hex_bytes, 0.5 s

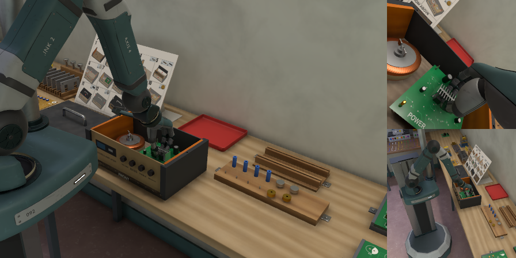R -69 639 1036, 2 100 -4, 58 2 82, 19, tips 16 29 124, 21 64 125, 5 63 125. Base. Camera 722, 2 48 88, 100 -5 0

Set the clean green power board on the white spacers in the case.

80A8088FB800800800F417F87ED80680B815806800800800800800800
